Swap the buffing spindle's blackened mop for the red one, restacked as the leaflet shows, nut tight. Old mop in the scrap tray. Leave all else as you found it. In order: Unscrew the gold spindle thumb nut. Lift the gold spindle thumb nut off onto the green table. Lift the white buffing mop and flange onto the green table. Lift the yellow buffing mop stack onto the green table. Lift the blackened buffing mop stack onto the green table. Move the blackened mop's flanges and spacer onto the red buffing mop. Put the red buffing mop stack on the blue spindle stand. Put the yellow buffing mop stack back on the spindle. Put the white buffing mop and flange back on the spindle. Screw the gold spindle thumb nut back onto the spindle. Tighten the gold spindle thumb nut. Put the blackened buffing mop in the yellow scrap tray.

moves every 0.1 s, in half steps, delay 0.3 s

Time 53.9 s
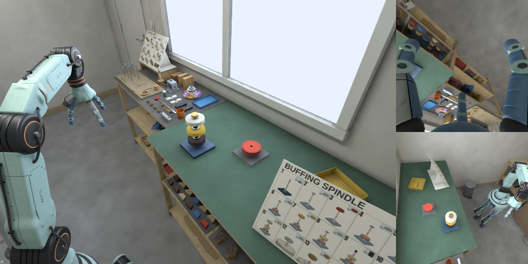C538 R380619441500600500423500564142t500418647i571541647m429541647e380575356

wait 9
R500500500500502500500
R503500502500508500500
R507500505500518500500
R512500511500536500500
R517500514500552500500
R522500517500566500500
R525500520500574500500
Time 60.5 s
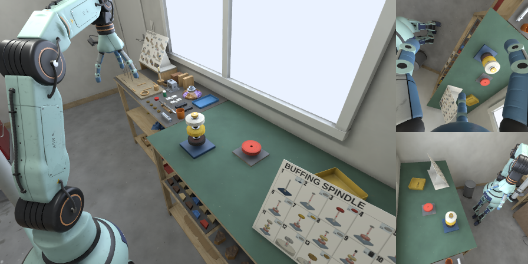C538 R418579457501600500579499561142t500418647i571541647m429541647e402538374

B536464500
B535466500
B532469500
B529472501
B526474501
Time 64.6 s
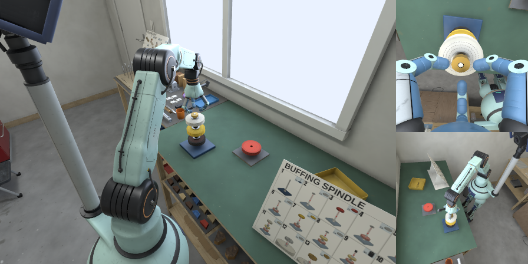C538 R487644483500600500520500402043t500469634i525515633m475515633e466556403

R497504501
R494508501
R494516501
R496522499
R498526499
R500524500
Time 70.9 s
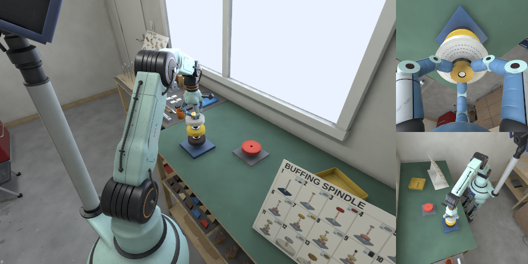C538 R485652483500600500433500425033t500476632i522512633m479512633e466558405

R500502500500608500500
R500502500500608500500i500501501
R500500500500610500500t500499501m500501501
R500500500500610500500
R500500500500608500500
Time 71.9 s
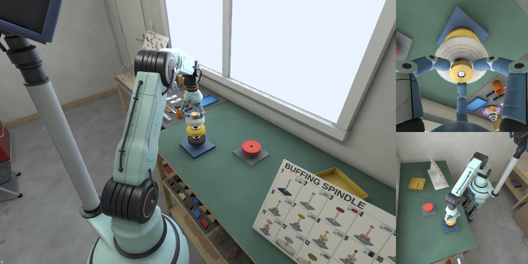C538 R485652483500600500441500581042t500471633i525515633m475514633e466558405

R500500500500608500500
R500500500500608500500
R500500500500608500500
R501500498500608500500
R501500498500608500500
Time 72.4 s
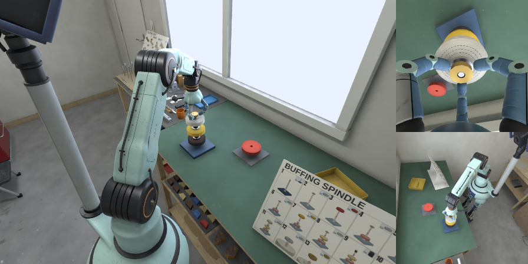C538 R485652483500600500539500592042t500471633i525515633m475514633e466558405

R500498500500610500500
R500498500500610500500
R500500500501608498500
R500500500501608498500
R500500500500608500500
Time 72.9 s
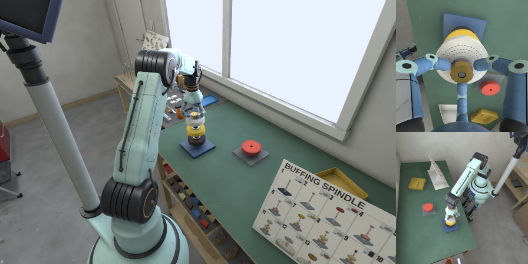C538 R486651483500600500599500515042t500471633i525515633m475514633e466558405

R500500500500610500500
R500500500500608500500
R499500502500600500500
R500500500500564500500
hold
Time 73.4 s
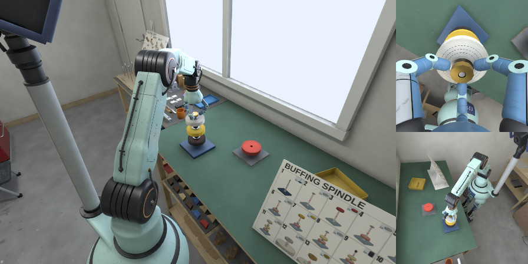C538 R486652483500600500564500423042t500471633i525515633m475514633e466558405

hold
R500500500500500500500
hold
Rt500506500i496497500m505497500
R500500500500498500500
R500500500500496500500i496497500m505497500
R500500500500494500500t500500499i500500499m501500500
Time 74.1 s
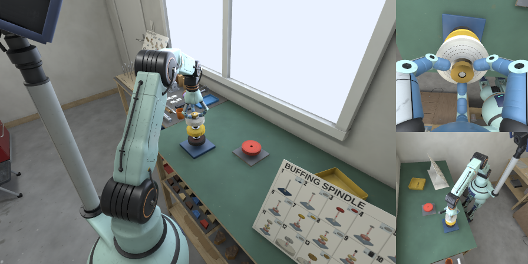C538 R486651483500600500521500402042t500471633i525515633m475514633e466558405

Rt500503498i493496496m507496496
R499500502500496500500t500508495i486492492m514492491
R499500502500488500500t500512493i482489488m518490487
R499498502500452500500
R499498502500412500500i484491489
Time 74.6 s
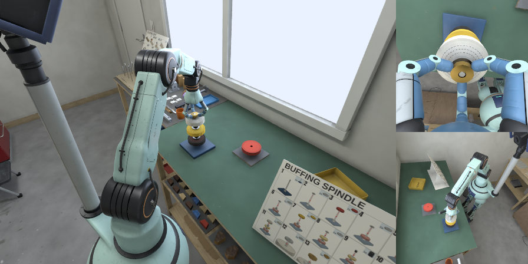C538 R486652483500600500524500403033t500476632i522513633m479512633e466558405

R499496502500396500500i484491490m517491489
R500496500500392500500t500509495i485492490
R500496500502392501500i486492491m516492490
R500496500502392501500
R500496500500390500500t500508495
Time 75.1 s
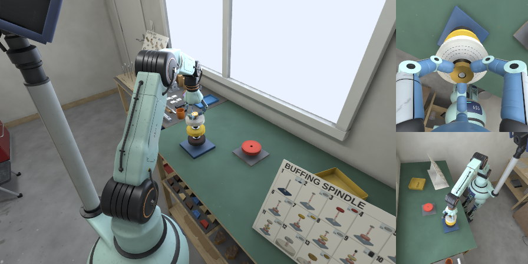C538 R486652483500600500572500430030t500477631i520512632m480511632e466558405

R500496500500390500500i487492492m515493491
R500496500500390500500i487493492
R500496500500392500500
R500496500500392500500
R500496500500390500500
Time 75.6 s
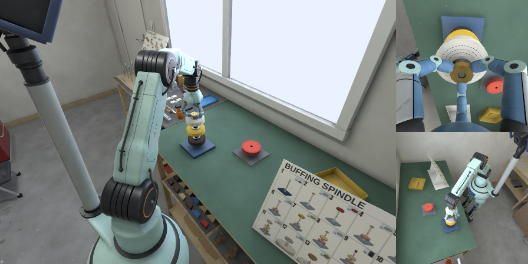C538 R486652483500600500597500525030t500477632i520511632m479511632e466558405

R500496500500392500500
R500496500500390500500
R500496500500390500500
R500496500500390500500
R500496500499390502500
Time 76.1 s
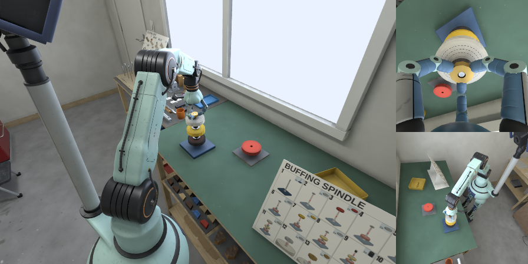C538 R485651483500600500530500595030t500477632i520511632m480511632e466557405

R502496501499390502500
R502496501500392500500
R499496502500390500500
R499496502500392500500
R499496502500390500500
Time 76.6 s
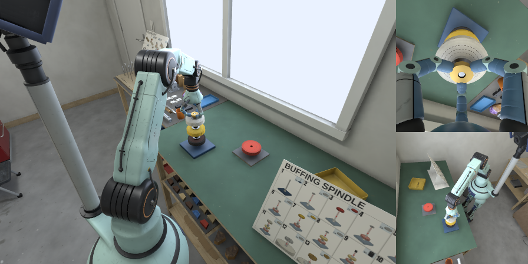C538 R485651483500600500434500575030t500477632i521511632m480511632e466558405

R499496502500392500500
R499496502500392500500
R499496502500392500500
R499496502500398500500
R499496502500438500500
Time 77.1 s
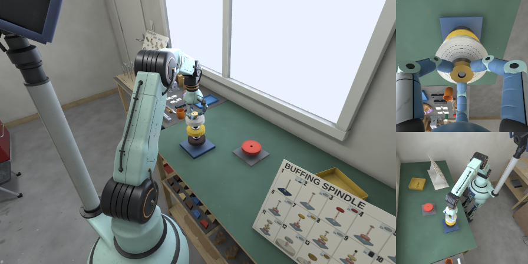C538 R485651483500600500402500482030t500477632i521511632m480511632e466557405

R499496502500476500500t500508496i487494492m513493491
hold
hold
R500500500500500500500
hold
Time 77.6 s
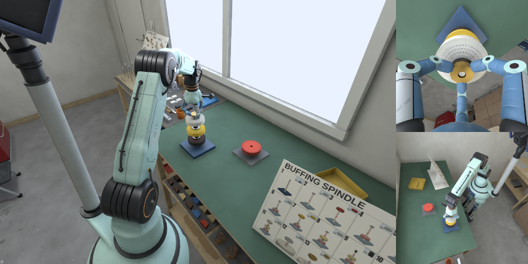C538 R486651483500600500436500423030t500477632i521511632m480511632e466557405

hold
hold
R500500500
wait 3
Rt500507497i488494493m513493492
R499498502500502500500t500503499i494497497m507497497
R499496502500506500500t500499500i500500501m501500500
R499496502500506500500t500498500i502501500m498501500
R499498502500512500500t500496499i503502499m496502499
R500500500500548500500t500496500m497501499
R500500500500588500500t500498500
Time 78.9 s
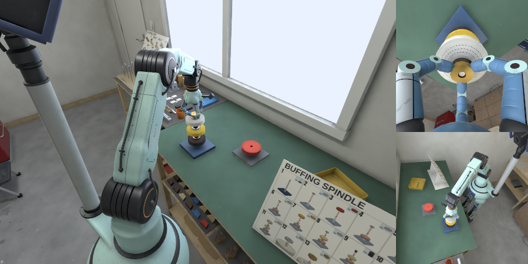C538 R486651483500600500435500424032t500476632i522512633m479512633e466557405

R500502500500606500500t500499500m498501500
R500502500500608500500
R500502500500608500500t500499501i500501501
R500500500500610500500
R500500500500610500500
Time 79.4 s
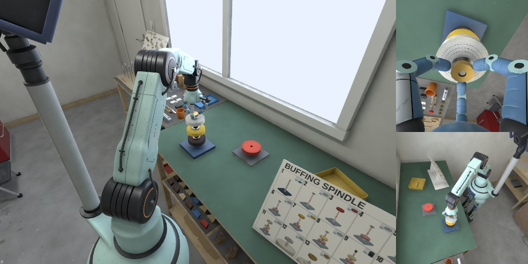C538 R485651483500600500404500471040t500472632i525514632m476513632e466557405

R500500500500608500500
R500500500500610500500
R500500500500610500500
R500500500500610500500
R500500500500608500500
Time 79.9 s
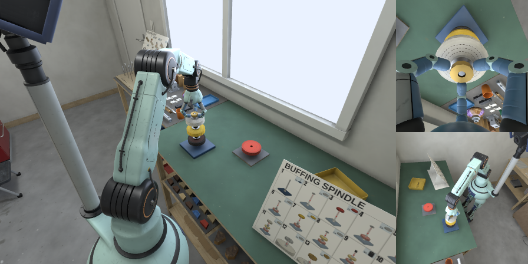C538 R485651483500600500425500566042t500471633i525515633m475514632e466557405

R500500500500608500500
R500500500500610500500
R500500500500610500500
R500498500500608500500
R500498500500608500500
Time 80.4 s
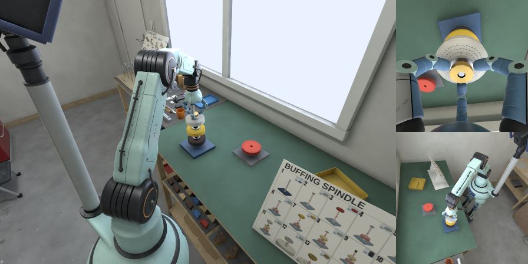C538 R485651483500600500518500598042t500471633i525515633m475514632e466557405

R500500500500608500500
R500502500500610500500
R500500500500608500500
R500500500500610500500
R500500500501610498500
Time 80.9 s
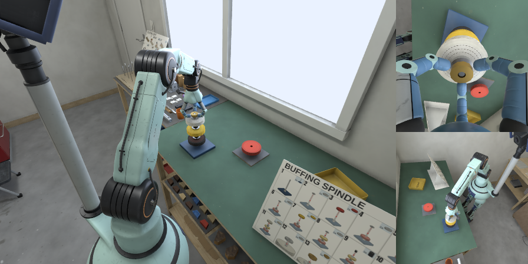C538 R485651483500600500594500535042t500471633i525515633m475514632e466558405

R500500500501608498500
R500498500500610500500
R500500500500608500500
R500500500500602500500
R500500500500562500500
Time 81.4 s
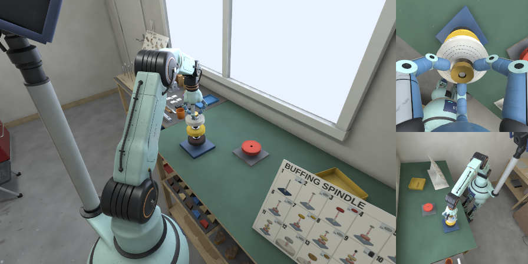C538 R485651483500600500578500437042t500471633i525515633m475514632e466557405

R500500500500522500500
hold
hold
R500500500500498500500t500506500i496497500m504498501
R500500500500496500500
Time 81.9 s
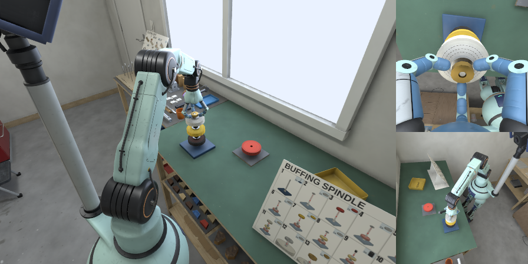C538 R485651483500600500520500402042t500471633i525515633m475514632e466557405

R500500500500494500500t500505500i496497500m504498500
Rt500498500i499500500
R500500500500496500500t500502498i494497497m505497497
R500500500500488500500t500506496i490494494m510495494
R500500500500452500500t500505497i492495495m508496495
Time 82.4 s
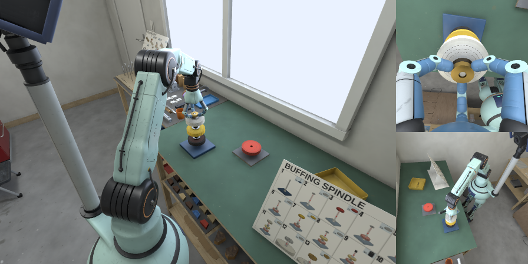C538 R486651483500600500523500403034t500476633i522513633m478512633e466557405

R500498500500412500500t500506497i491494494m510496494
R500496500500394500500t500507497i490494494m511495494
R500496500500392500500t500508496i488493492m513494492
R500496500500392500500t500509495i486492491m515493491
R500496500500392500500t500510494i485491490m516492490
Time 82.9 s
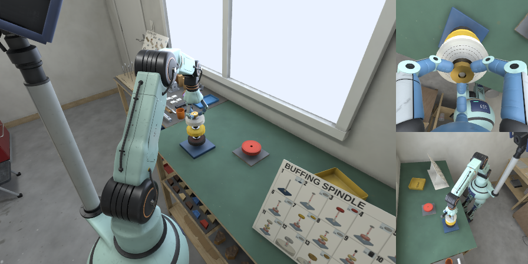C538 R486651483500600500564500423031t500476632i520512632m479511632e466558405

R500496500500392500500t500511494i485491489m517492489
R500496500500392500500i485491490
R500496500500392500500t500510494i486492490m516492490
R500496500500392500500
R500496500499390502500
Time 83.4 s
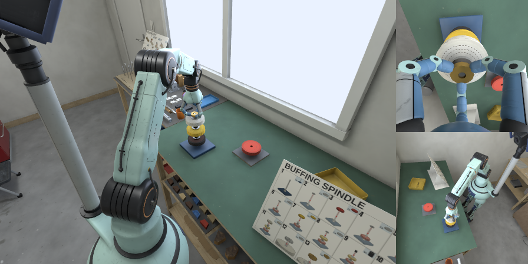C538 R485651483500600500599500514030t500477632i519511632m479511632e466557405

R502496501499390502500t500509495i486493491m515493491
R502496501502392501500
R500496500502392501500
R502496501500392500500
R502496501500392500500
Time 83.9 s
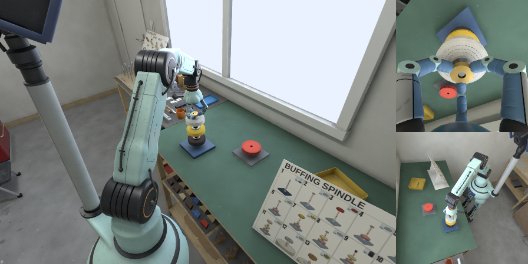C538 R485651483500600500540500592030t500476632i520511632m479511632e466558405

R499496502500392500500
R501496503500390500500
R501496503500392500500i487494492m514494492
R499496502500392500500
R499496502500390500500i486494491
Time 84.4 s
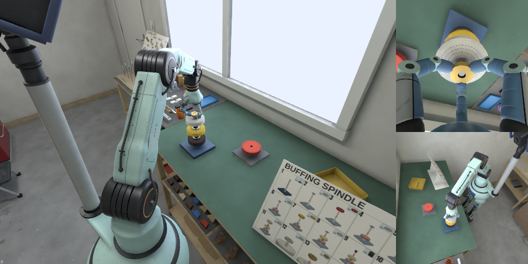C538 R485651483500600500442500582030t500476632i520511632m480510632e466557405

R499496502500390500500
R499496502500392500500
R499496502500392500500
R499496502502392501500
R499496502502398501500
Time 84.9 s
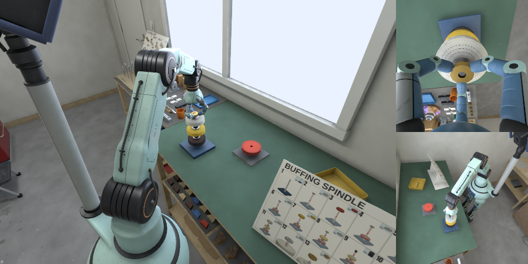C538 R486651483500600500400500493030t500476632i520511632m480511632e466557405

R499496502500436500500
hold
hold
hold
R500500500500500500500
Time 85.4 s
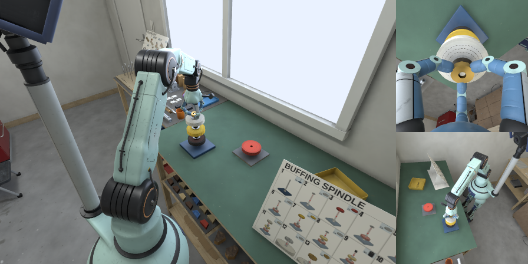C538 R486651483500600500435500424030t500477632i520512632m480511632e466557405

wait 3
R497498501500502500500t500505497i492496495m508496495
R497496501500504500500t500501500i498499500m502499500
R497496501500506500500t500498500i501501500m499501500
R497498501500512500500t500496500i502502500m497502500
R500500500500548500500i502502499m496502499
R500500500500588500500t500498499
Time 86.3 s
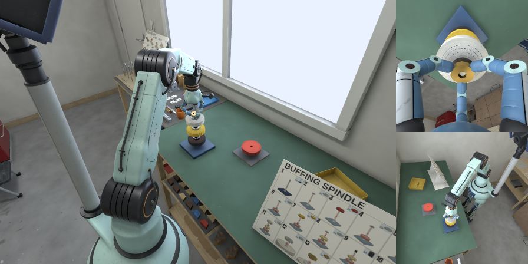C538 R486651483500600500434500424032t500476632i521512633m479512632e466557405

R500500500498606499500i501501499
R500502500498610499500t500499500i501501500
R500502500500608500500t500499501
R500500500500608500500
R500500500500608500500m500500501
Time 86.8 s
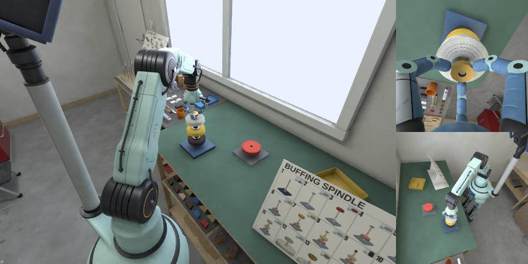C538 R485650483500600500404500471040t500472631i524514632m475514632e466557405

R500500500500610500500i501500500
R500500500500608500500
R500500500500610500500
R500500500500610500500
R500500500500608500500
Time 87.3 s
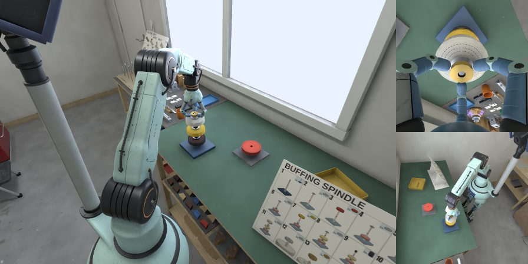C538 R485651483500600500426500567041t500471632i525515632m475514633e466557405

R500500500500608500500
R500500500500610500500
R500500500500608500500
R500500500500608500500
R500500500500610500500
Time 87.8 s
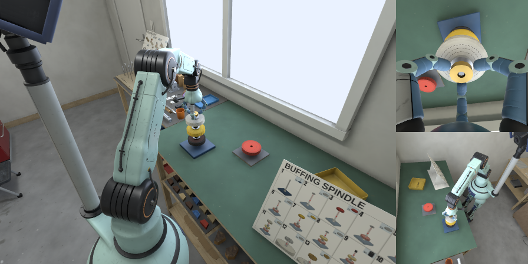C538 R485651483500600500520500598042t500471632i525514632m475514633e466557405

R500500500500610500500
R500500500500608500500
R500500500500608500500
R500500500500608500500
R500500500500610500500
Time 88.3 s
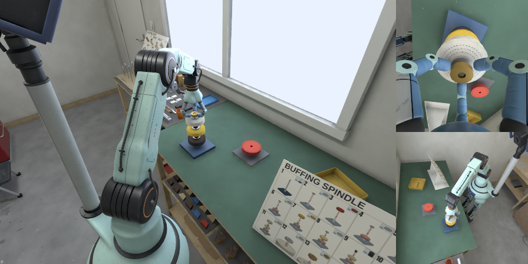C538 R485651483500600500594500534042t500471632i525514632m475514633e466557405

R500500500500610500500
R500498500501610498500
R500498500501608498500
R500500500500602500500
R500502500500564500500
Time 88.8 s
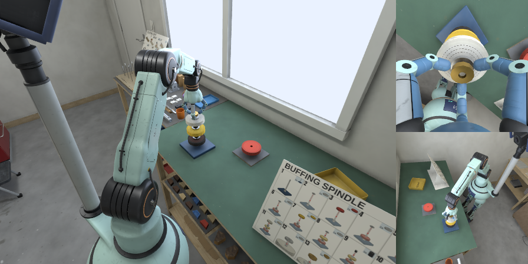C538 R485651483499600500578500437042t500471632i525514632m475514633e466558405

R500500500500522500500
hold
hold
R500500500500498500500t500505500i496498500m505498500
R500500500500496500500
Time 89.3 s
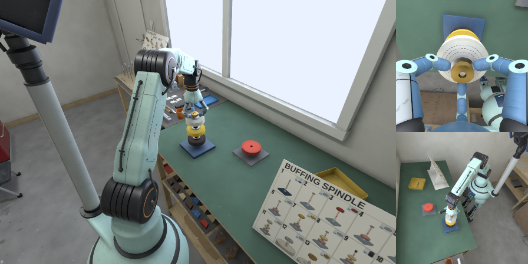C538 R485651483500600500520500402042t500471632i525514632m475514633e466557404

R500500500500494500500t500505500i496498500m505498499
Rt500500501i496498500m501499499
R500500500500496500500t500500499i497498498m504498498
R500500500500488500500t500506496i491494494m511494494
R500500500500452500500t500509495i488493492m514492492
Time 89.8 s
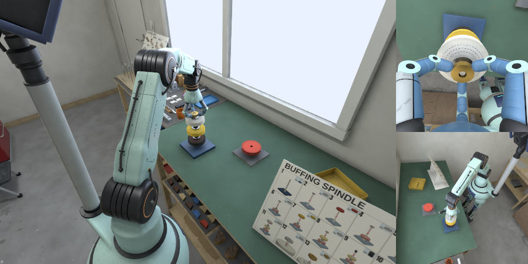C538 R485651483500600500522501403034t500475632i522513632m478513633e466557404

R500498500500412500500t500508496
R502498501500394500500i488493493
R502498501500392500500t500509495i487492492m515493491
R500498500500390500500t500510494i486491490m517493489
R500498500500392500500i486490490
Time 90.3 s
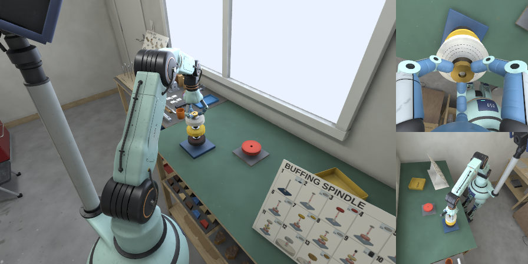C538 R485651483500600500555500417031t500476632i520512632m480511632e466557404

R502498501500392500500
R501498503500390500500
R501498503500390500500
R501496503500392500500i487491491m516493490
R501496503500390500500
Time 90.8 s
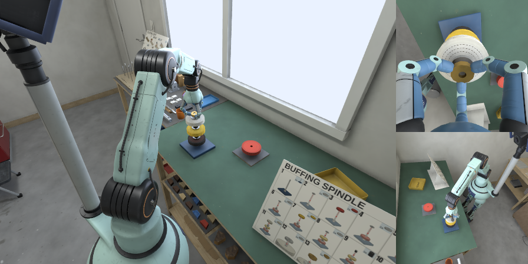C538 R485651483500600500600500503030t500476632i520512631m480510632e466557404

R499498502500392500500
R499498502503392499500
R499496502502390501500
R499496502500390500500
R499498502500392500500t500509495m516494491
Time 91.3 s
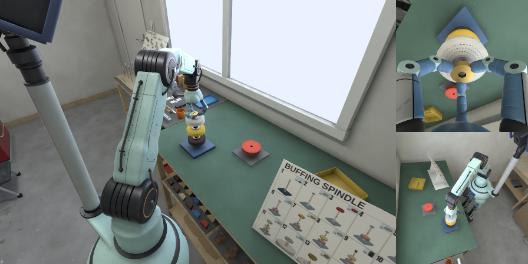C538 R486651483500600499549501587030t500476632i520512631m480510632e466557405

R499496502501390498500
R499496502502392501500
R499498502502390501500
R499498502500392500500
R497498501500392500500i487492492
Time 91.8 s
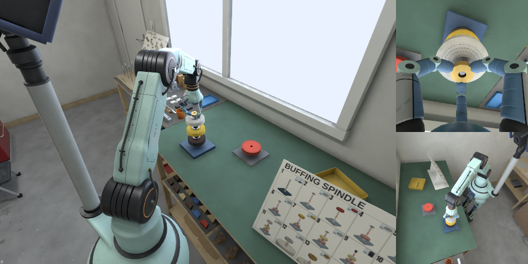C538 R486651483500600500451500587030t500476632i520511632m480510632e466557405

R497498501500390500500m514494492
R500498500502392501500
R500498500502392501500
R500498500500392500500
R500498500500398500500
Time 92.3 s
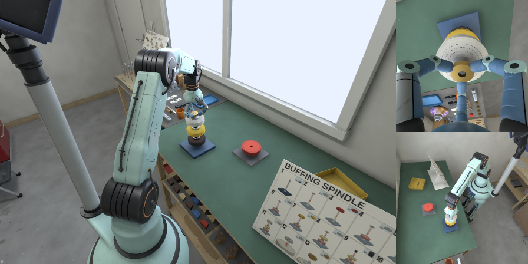C538 R486650483500600500400500503030t500476632i521511632m480511632e466557405

R500498500500436500500
R500498500500478500500
R500498500500496500500t500507496i490493493m512496493
Rt500505497i492494495m510497495
hold
